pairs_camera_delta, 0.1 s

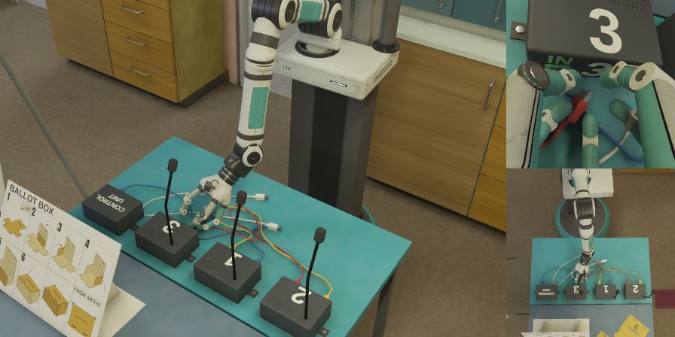R -175 146 1785, -64 76 9, -24 -31 92, 41, tips 0 -29 147, 27 -9 147, 16 23 146, -17 23 147, -27 -9 146. Base. Camera 2053, -1 -78 -63

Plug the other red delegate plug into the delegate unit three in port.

position x=-2 y=-4 z=+2 grip=-1 thumb thumb_x=+0 thumb_y=+0 thumb_z=+0 index index_x=+0 index_y=+0 index_z=+0 middle middle_x=+0 middle_y=+0 middle_z=+0 ring ring_x=+0 ring_y=+0 ring_z=+0 little little_x=+0 little_y=+0 little_z=+0 | base forward=+0 left=+0 turn_left=+0.0
